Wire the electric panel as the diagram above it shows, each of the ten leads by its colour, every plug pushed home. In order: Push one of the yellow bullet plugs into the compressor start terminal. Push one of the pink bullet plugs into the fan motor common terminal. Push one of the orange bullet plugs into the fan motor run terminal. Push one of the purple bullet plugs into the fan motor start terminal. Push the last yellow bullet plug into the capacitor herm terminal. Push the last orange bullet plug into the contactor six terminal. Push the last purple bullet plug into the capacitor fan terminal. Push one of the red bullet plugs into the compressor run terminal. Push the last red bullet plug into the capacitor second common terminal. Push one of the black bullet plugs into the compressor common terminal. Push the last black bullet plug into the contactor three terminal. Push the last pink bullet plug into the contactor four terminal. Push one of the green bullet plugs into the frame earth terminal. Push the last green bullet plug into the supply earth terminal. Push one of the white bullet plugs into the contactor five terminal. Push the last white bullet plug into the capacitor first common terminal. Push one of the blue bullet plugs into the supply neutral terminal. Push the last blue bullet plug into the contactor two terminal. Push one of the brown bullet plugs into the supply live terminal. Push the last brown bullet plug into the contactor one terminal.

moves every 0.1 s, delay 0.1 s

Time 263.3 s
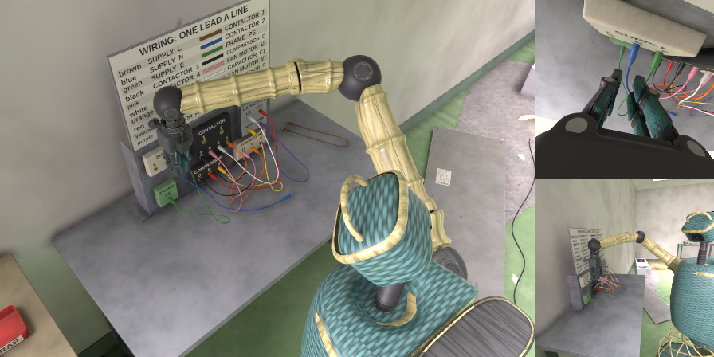C546 R441739490494600506576500565021e563672506

R555514494499526499500e545485504
R556524510498534499500e547490506
R555529519498538499500e545493506
R554530522498540499500e544495505
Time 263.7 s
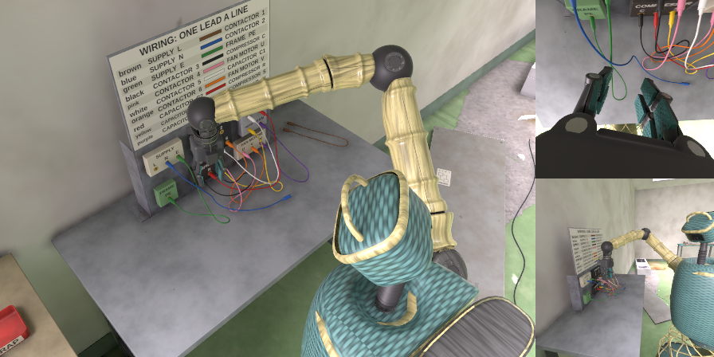C546 R465748492498600507597501524048e583667508

R553529522498540499500e543496503
R554530523498540499500e543498502
R554530524499539499500e543499501
R553529523499539500500e542500500
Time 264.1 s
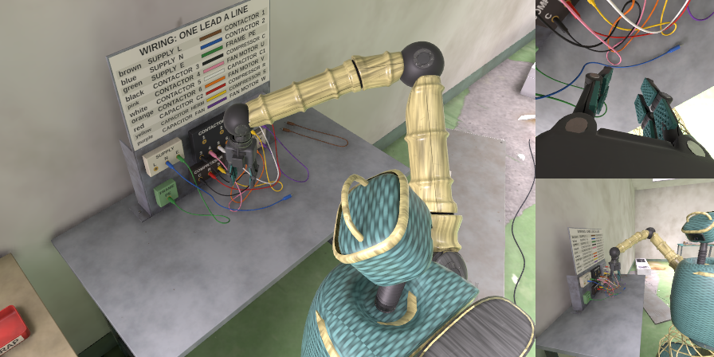C546 R491762503502600504591500458048e602666509

R552529522499539500500e541501499
R550532521499536500500e536503500
R544535518499532500500e529505501
R528533512500521499500e514506503
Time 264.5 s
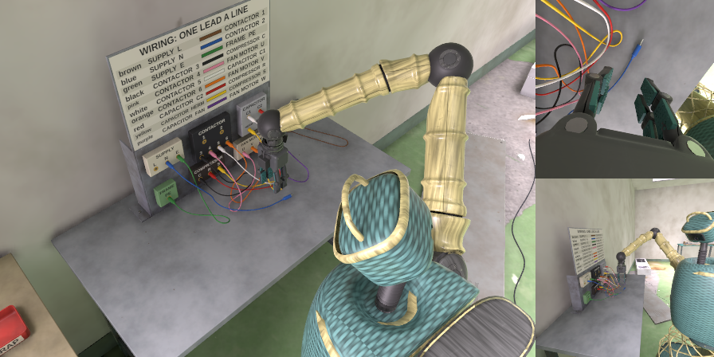C546 R510775510502600502562500422048e618667509

R513527506500510499500e501506504
R503516501e496503503
Re497500501
R499499499501500500500
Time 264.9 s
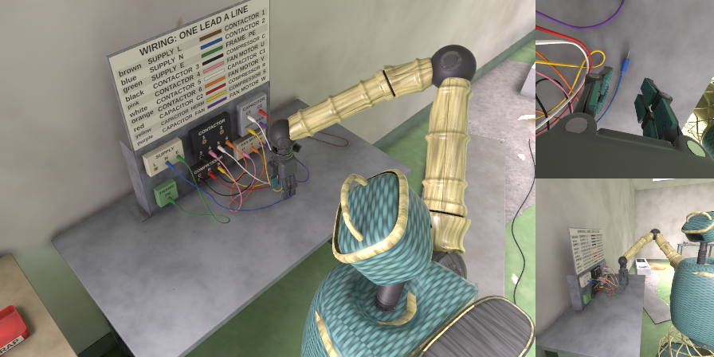C546 R513782512503600501555499416048e619669510

hold
hold
R498509500500501500475
R498519501500502500500e491506506
